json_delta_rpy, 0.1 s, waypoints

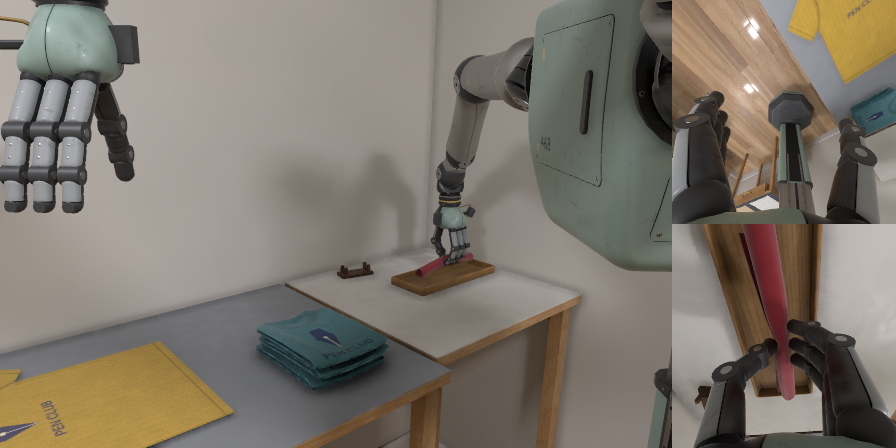R 113 -850 67, -2 1 -100, -66 75 2, 12, tips 0 -17 146, 23 12 147, 0 13 147, -23 14 147. L 604 125 440, 0 0 -100, 0 -100 0, 126, tips 0 76 145, 23 -74 147, 0 -74 147, -23 -74 147. Base. Camera 354 606 521, 5 -97 -24, -100 -5 0

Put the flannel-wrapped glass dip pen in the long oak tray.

{"right": {"position": {"x": 2.0, "y": 0.1, "z": -6.0}, "rotation": {"roll": 0.3, "pitch": -0.5, "yaw": -0.1}, "grip": 0.00, "thumb": {"thumb_x": 0.0, "thumb_y": 8.0, "thumb_z": -2.8}, "index": {"index_x": 0.0, "index_y": -4.5, "index_z": -1.6}, "middle": {"middle_x": 0.0, "middle_y": -2.8, "middle_z": -1.2}, "ring": {"ring_x": 0.0, "ring_y": -3.1, "ring_z": -1.1}}, "left": {"position": {"x": 0.2, "y": 0.5, "z": -0.5}, "rotation": {"roll": -0.1, "pitch": -0.1, "yaw": 0.0}}, "base": {"forward": 0.1, "left": 0.2, "turn_left": 0.0}}
